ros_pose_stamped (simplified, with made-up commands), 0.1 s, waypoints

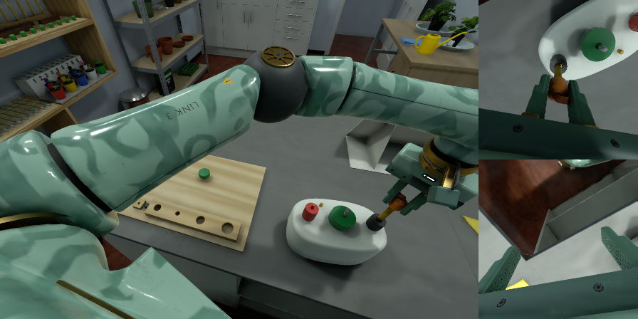R 305 -290 189, 0 0 -100, 0 100 0, 110. L 509 -97 226, 1 0 -100, 25 97 0, 24. Base. Head 35 47. Camera 141 45 597, 56 39 -74, 57 -82 0
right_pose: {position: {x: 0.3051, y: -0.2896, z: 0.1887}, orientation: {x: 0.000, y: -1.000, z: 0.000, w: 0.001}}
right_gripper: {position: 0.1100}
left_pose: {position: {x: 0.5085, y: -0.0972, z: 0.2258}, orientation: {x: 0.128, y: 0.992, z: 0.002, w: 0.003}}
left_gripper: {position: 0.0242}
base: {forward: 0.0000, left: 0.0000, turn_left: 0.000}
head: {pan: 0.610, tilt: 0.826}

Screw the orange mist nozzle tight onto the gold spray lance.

right_pose: {position: {x: 0.3055, y: -0.2900, z: 0.1889}, orientation: {x: 0.000, y: -1.000, z: 0.000, w: 0.000}}
left_pose: {position: {x: 0.5084, y: -0.0972, z: 0.2243}, orientation: {x: 0.360, y: 0.933, z: 0.004, w: 0.000}}
left_gripper: {position: 0.0002}
base: {forward: 0.0002, left: -0.0006, turn_left: 0.000}
head: {pan: 0.616, tilt: 0.815}
